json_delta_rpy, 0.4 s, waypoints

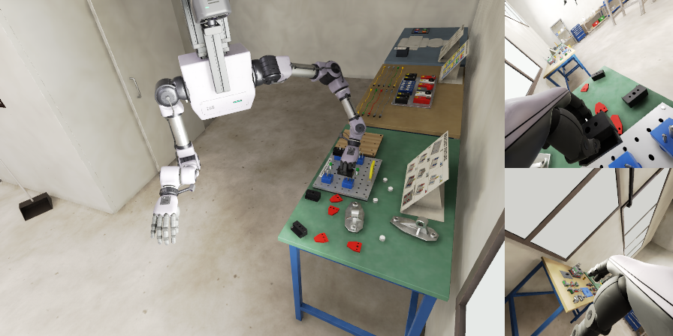R 535 -313 405, 51 -19 -84, 85 -7 53, 96, tips 15 -12 123, 26 105 124, 5 106 125, -16 106 122, -40 102 103. L 174 551 146, 0 0 -100, -66 75 0, 26, tips 14 -26 124, 22 -67 125, 5 -67 125, -12 -42 56, -28 -39 51. Base. Camera 1275 -125 1152, -79 13 -60, 26 96 -13

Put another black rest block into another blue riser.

{"right": {"position": {"x": 0.1, "y": 0.1, "z": 0.0}, "rotation": {"roll": -0.1, "pitch": 0.0, "yaw": 0.0}}, "left": {"position": {"x": -29.6, "y": 38.8, "z": -14.5}, "rotation": {"roll": 0.0, "pitch": 0.4, "yaw": 3.5}, "grip": 0.12, "thumb": {"thumb_x": 4.5, "thumb_y": -35.0, "thumb_z": -14.2}, "index": {"index_x": -2.0, "index_y": 18.5, "index_z": -6.1}, "middle": {"middle_x": 0.0, "middle_y": 17.7, "middle_z": -7.3}, "ring": {"ring_x": 0.1, "ring_y": 0.0, "ring_z": -0.1}, "little": {"little_x": 0.2, "little_y": -0.1, "little_z": -0.1}}}
